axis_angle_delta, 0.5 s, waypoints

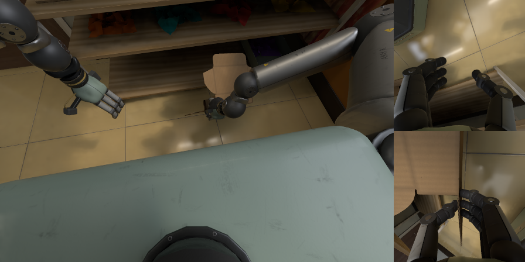R 441 -137 255, 49 15 -86, -86 -9 -50, 0, tips 0 -8 144, 23 8 146, 0 8 146, -23 7 145. L 435 268 399, -1 0 -100, 49 87 -1, 50, tips 0 35 145, 23 -34 147, 0 -33 147, -23 -33 146. Base. Head -10 69. Camera 108 -9 864, 35 -6 -93, -17 -98 0

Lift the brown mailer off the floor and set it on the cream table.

right position: -2.3 -0.2 5.3; rotation: 0.38 -0.74 0.55 34.9; thumb: 0.0 1.8 -0.9; index: 0.0 -1.4 -0.6; middle: 0.0 -0.9 -0.4; ring: 0.0 -1.2 -0.5
left position: 0.0 0.0 0.0; gripper: 5.0; thumb: 0.0 0.0 0.0; index: 0.0 0.0 0.0; middle: 0.0 0.0 0.0; ring: 0.0 0.0 0.0
base: 0.0 0.0 0.0
